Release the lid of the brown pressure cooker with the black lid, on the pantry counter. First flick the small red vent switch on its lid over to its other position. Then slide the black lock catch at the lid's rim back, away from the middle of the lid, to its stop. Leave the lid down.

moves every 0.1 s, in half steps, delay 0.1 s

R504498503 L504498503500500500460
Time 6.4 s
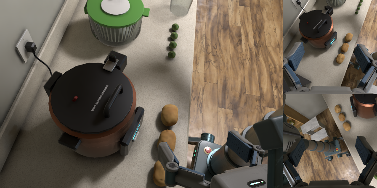C560 R559568403484566427420535549096e621585470 L521583275475559577597511523096e575615208

L498502513500496500460
L486508528500490500460
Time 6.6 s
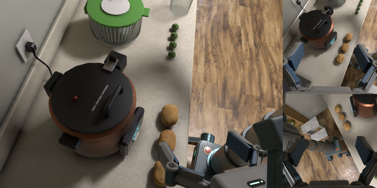C560 R559568403484566427420535549096e621585470 L521583276474559577596511524086e574615208

L472518548502482499460
L461530565503474496460
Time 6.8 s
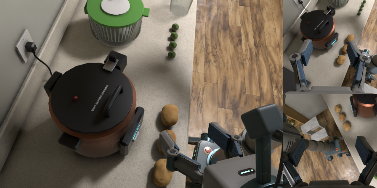C560 R559568403484566427420535549096e621585470 L517586280470559575595510531048e574615208

L454540574503468496460
L452546575502466499471
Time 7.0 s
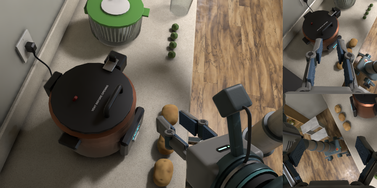C560 R559568403484566427420535549096e621585470 L512590288462559571591508541017e572615210

L456550573503468498500
L458554569503468498500
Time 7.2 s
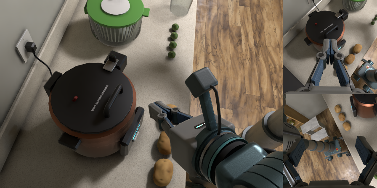C560 R559568403484566427420535549096e621585470 L507596295455559566585507552000e568617213

L458560565503468498500
L461564561503468498500
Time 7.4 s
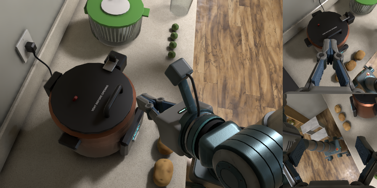C560 R559568403484566427420535549096e621585470 L502603302448560561579506562000e564620217

L460568556503466496500
L461570554503466496500
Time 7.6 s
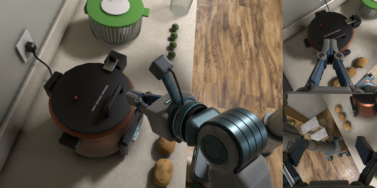C560 R559568403484566427420535549096e621585470 L497611308442560554570504571000e559624222

L459570550503468496500
L457572547503468496500
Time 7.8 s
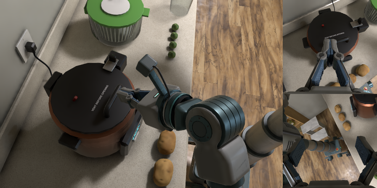C560 R559568403484566427420535549096e621584470 L492619314437561548562503579000e556629227

L454574541501466497500
L453576540501466497500
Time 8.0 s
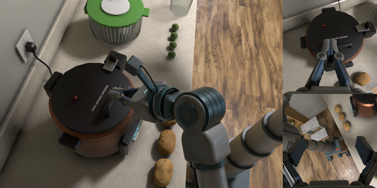C560 R559568403484566427420535549096e621584470 L487628318432562540552502586000e552634234

L454570532503470498500
L456558527503474498500
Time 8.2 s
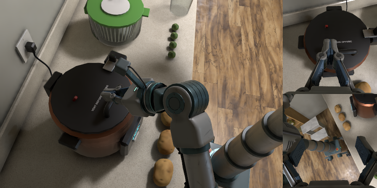C560 R559568403484566427420535549096e621584470 L482636322429562532542501591000e550638241

L464542518501478497500
L472530511499484498500
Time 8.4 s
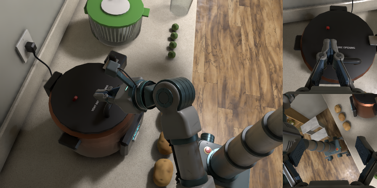C560 R559568403484566427420535549096e621584470 L478641324427563527534500594000e549641246

L482516505500490500500
hold
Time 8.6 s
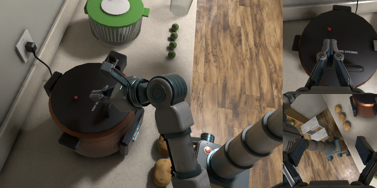C560 R559568403484566426420535549096e621584470 L475644325426563523530500595000e548642248

hold
hold
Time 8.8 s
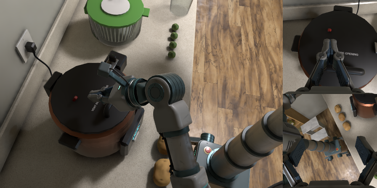C560 R559568403484566426420535549096e621585470 L475644325426563523530500595000e548642248

L501498497
L497504499
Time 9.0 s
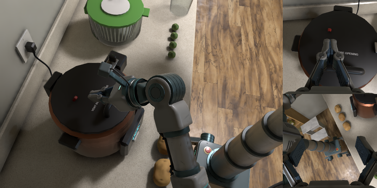C560 R559568403484566426420535549096e622585470 L475644325426563523530500595000e548642248

L485522502498498497500
L473540506498496492500
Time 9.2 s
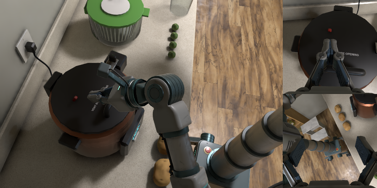C560 R559568403484566426420535549096e622585470 L473647326427565522529501596000e548643249

L465544508497496490500
L466536510498498492500
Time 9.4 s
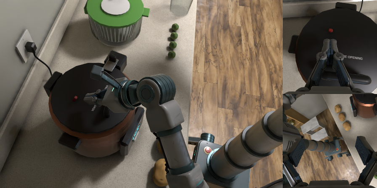C560 R559568403484566426420535549096e621585470 L470652326429567521528500596000e547644252

L469518510
L474504510
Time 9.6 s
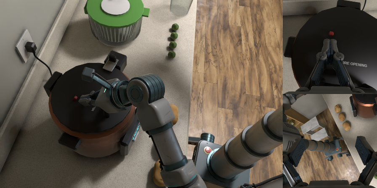C560 R559568403484566426420535549096e621585470 L465654328430568520528500596000e546644255

L474496510
L471498509
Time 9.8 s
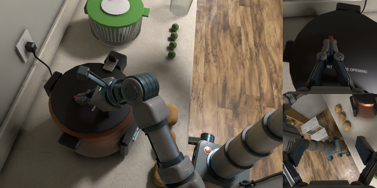C560 R560567403484566427420535549096e621584470 L463654329430568520528500596000e545643257

L467502511
L471508509
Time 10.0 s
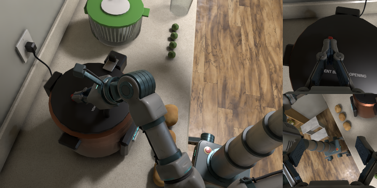C560 R560567403484566427420535549096e621585470 L461653330430568520528500596000e544642259

L482508505
hold
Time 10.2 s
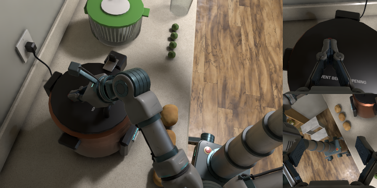C560 R560567403484566426420535549096e621585470 L460654330430568520528500596000e544642260

hold
hold
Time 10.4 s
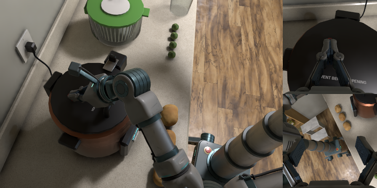C560 R560567403484566426420535549096e621585470 L460654330429568520528500596000e544642260

L503486505500502500532
L518466515501506502500
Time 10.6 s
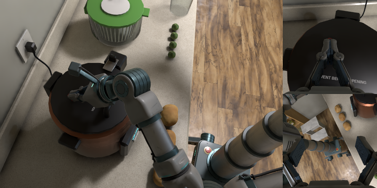C560 R559568403484566426420535549096e621585470 L460652331430568521529500596001e543642260

L540450535502510503500
L561450556503514505500
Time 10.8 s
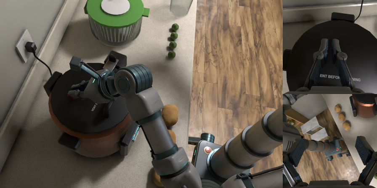C560 R558568403484566426420535549096e621585470 L463648335430567524532500595025e543641261

L568458572502516508500
L564474581502514508500
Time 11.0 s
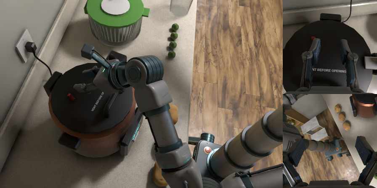C560 R559568403484566426420535549096e621585470 L470644342429565529538500593038e542641263

L558490587503514505500
L555506586503514505500
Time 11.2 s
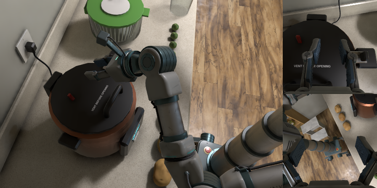C560 R559568403484566426420535549096e622584470 L476643352429563533542500591038e542642268

L546520575503514505500
L537532562503512505500
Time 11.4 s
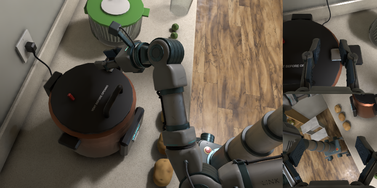C560 R559568404484566426420535549096e621585470 L481645361430561537547500588038e542644273

L524538539502510503500
L512538518501508502500
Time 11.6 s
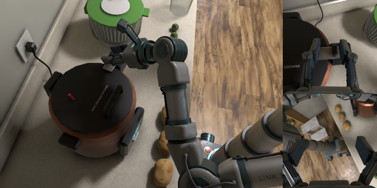C560 R559568404484566426420535549096e621585470 L484650366430560539550501587038e543647275

L502522503503504501500
L501506497
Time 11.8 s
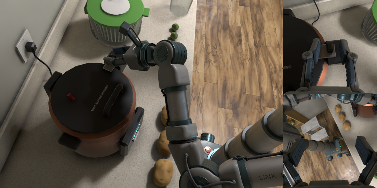C560 R559568404484566426420535549096e621584470 L484653367431560541551500586038e544649274

hold
hold
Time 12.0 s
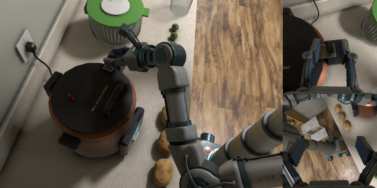C560 R559568403484566426420535549096e621584470 L484653367431559541551500586038e544649274

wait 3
L502494495
hold
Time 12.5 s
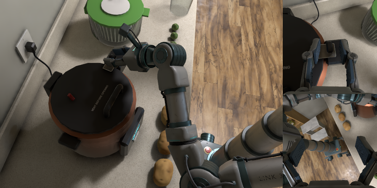C560 R559568404484566426420535549096e621584470 L484653367431559541551500586038e544649274

hold
hold
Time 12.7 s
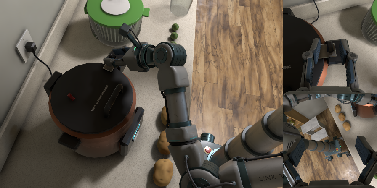C560 R559568404484566426420535549096e621584470 L484653367431559541551500586038e544649274

L504498503500500500469
L508496510
L511496519
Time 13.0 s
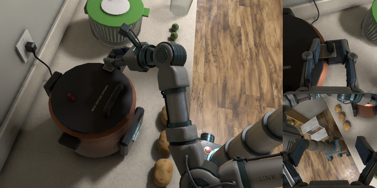C560 R559568403484566426420535549096e621584470 L484653368431559541551500586030e544649275

L515496526
L518496533
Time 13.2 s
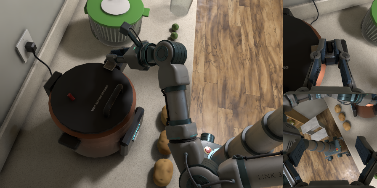C560 R559568403484566427420535549096e621585470 L485653370430560540550500587014e544649278

L520496537
L518496533
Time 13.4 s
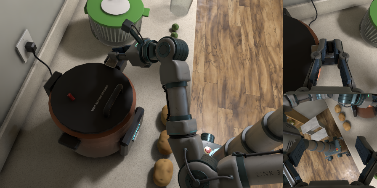C560 R559568403484566427420535549096e621585470 L486653373430560539549500587014e544649281

L517496530
L513496523
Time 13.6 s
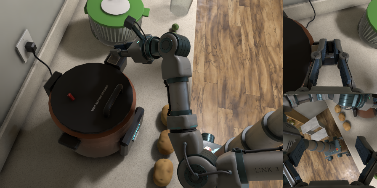C560 R559568403484566427420535549096e621585470 L487653374429560538548501588013e544649283

hold
hold
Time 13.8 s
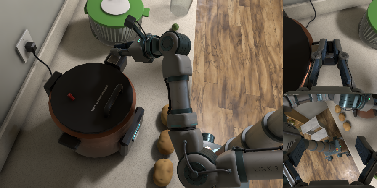C560 R559567402484566427420535549096e621585470 L487653374429560538548501588013e544649284

hold
L509494511501510502540
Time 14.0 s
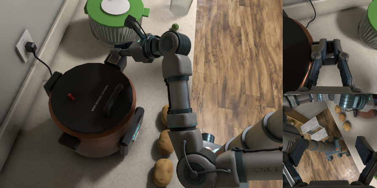C560 R559567402484566427420535549096e622585470 L487653374429560538547501588013e544649284

L508490502501510502540
L518470492500510500540
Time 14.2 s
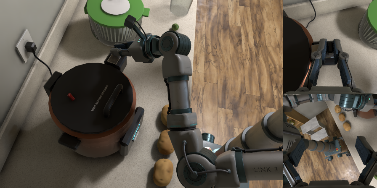C560 R559568403484566427420535549096e622585470 L487652375430559540550501587028e544649283

L530452479500506500540
L548436467500502500540
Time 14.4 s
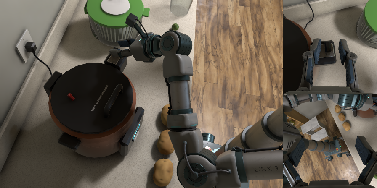C560 R559568404484566426420535549096e622585470 L489649374431559541551501586056e543647281

L561428457500500500530
L569426450
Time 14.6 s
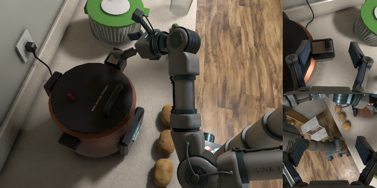C560 R559568404484566426420535549096e622585470 L495642371431559541552501586091e542646278

L570432452e481460470
L558448461e477448467
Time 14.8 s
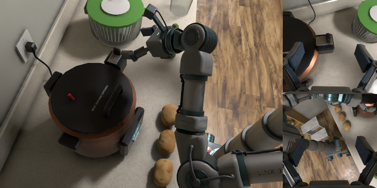C560 R559568403484566426420535549096e621584470 L504632365431559542552500586096e541642275

L543462471e481450474
L525480484499500498500e490470490
